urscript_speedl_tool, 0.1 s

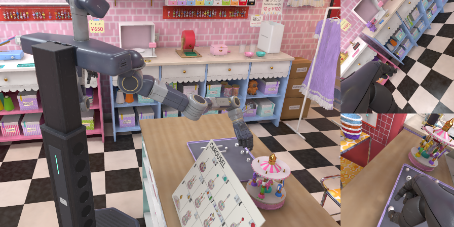R 419 812 1281, 25 97 5, 22 0 -98, 12, tips 15 27 124, 15 66 125, 6 44 75, -10 40 66, -21 39 60. L -466 640 1750, 0 100 -1, -16 -1 -99, 96, tips 15 12 123, 21 -106 124, 4 -106 125, -13 -107 122, -28 -104 102. Base. Camera 858, 1 44 90, 100 -3 0

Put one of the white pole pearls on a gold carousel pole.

speedl(in_tool([-0.003, 0.002, 0.009, 0.00, 0.00, 0.00]), a=5) # right
rq_move(222) # right
set_thumb([0.000, 0.000, 0.000]) # right
set_index([0.000, 0.000, 0.000]) # right
set_middle([0.000, 0.000, 0.000]) # right
set_ring([0.000, 0.000, 0.000]) # right
set_little([0.000, 0.000, 0.000]) # right
speedl(in_tool([0.000, 0.000, 0.000, 0.00, 0.00, 0.00]), a=5) # left
rq_move(0) # left
set_thumb([0.000, 0.000, 0.000]) # left
set_index([0.000, 0.000, 0.000]) # left
set_middle([0.000, 0.000, 0.000]) # left
set_ring([0.000, 0.000, 0.000]) # left
set_little([0.000, 0.000, 0.000]) # left
set_base([0.000, 0.000, 0.00])
